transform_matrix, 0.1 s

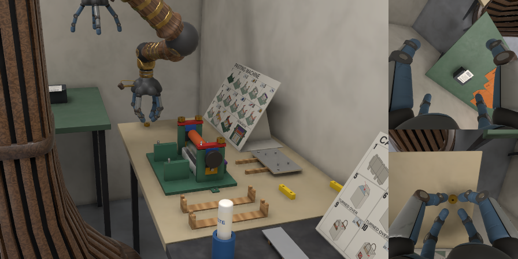R 369 277 45, 0 0 -100, 71 70 0, 42, tips 0 -31 179, 31 0 179, 0 31 179, -31 0 179. L 204 660 383, 0 0 -100, 0 -100 0, 195, tips 0 110 179, 110 0 179, 0 -110 179, -110 0 179. Base. Camera 51 -1338 605, 30 89 -35, 95 -31 2
right matrix: -0.701 0.713 0.000 0.369 0.713 0.701 -0.002 0.277 -0.002 -0.001 -1.000 0.045; gripper: 0.042; thumb: 0.000 -0.031 0.179; index: 0.031 0.000 0.179; middle: 0.000 0.031 0.179; ring: -0.031 0.000 0.179
left matrix: 1.000 -0.001 -0.002 0.204 -0.001 -1.000 -0.001 0.660 -0.002 0.001 -1.000 0.383; gripper: 0.195; thumb: 0.000 0.110 0.179; index: 0.110 0.000 0.179; middle: 0.000 -0.110 0.179; ring: -0.110 0.000 0.179
base: 0.000 0.000 0.000

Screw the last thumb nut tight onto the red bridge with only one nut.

right matrix: -0.700 0.714 0.001 0.368 0.714 0.700 -0.002 0.277 -0.002 -0.001 -1.000 0.038
left matrix: 1.000 0.000 -0.003 0.204 0.000 -1.000 -0.002 0.661 -0.003 0.002 -1.000 0.382
